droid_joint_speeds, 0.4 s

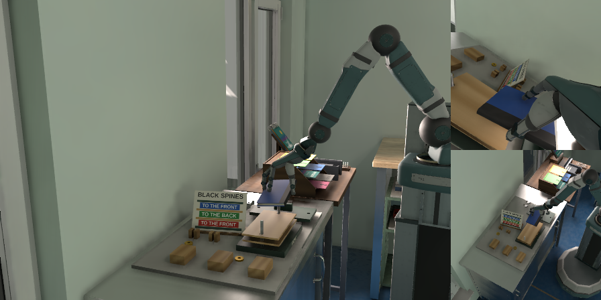R joints 69 27 127 -13 18, 267 -464 164, 20 0 -98, 12 -99 3, 79, tips 15 1 126, 20 83 129, 4 107 126. Torso joints 792. Base. Camera 1724 181 667, -84 -50 -22, -51 86 -2

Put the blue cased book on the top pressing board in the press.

[-0.08, 0.04, 0.04, -0.20, 0.08, 0.33, 0.000, 0.000, 0.000, 0.000, 0.000, 0.000, 0.000, 0.000, 0.000, 0.000, 0.000, 0.000, 0.000]
